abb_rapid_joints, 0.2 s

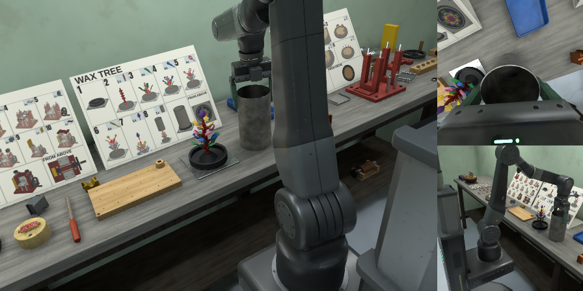R joints 10 22 86 0 72 6, 482 -142 151, 0 0 -100, -28 -96 0, 102. Torso joints 336. Base. Camera -280 338 584, 76 -35 -54, -47 -88 -10
MoveAbsJ [10.3,21.8,86.1,0.1,72.3,6.1], vmax, fine, tool0;
g_MoveTo 101.8;
Set_torso [335.8];
Set_base [0.0,0.0,0.0];

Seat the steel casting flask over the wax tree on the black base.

MoveAbsJ [10.2,20.8,84.0,0.1,75.4,6.1], vmax, fine, tool0;
g_MoveTo 91.7;
Set_base [0.0,0.1,0.0];
